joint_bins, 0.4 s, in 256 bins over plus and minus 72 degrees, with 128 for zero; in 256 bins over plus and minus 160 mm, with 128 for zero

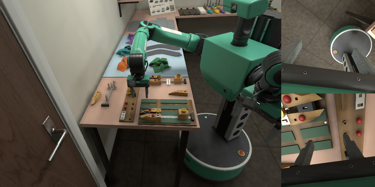R joints 111 22 -102 87 -70 87 0, 612 -55 922, 0 0 -100, 89 -46 0, 64. L joints 149 73 -114 117 120 -112 46, 398 399 1058, 0 0 -100, 0 -100 0, 110. Torso joints 454. Base. Camera 828 599 1492, -25 -74 -63, -93 37 -7

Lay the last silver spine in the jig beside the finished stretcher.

128 142 124 124 126 130 110 148 128 128 128 128 128 128 128 255 128 128 128 128
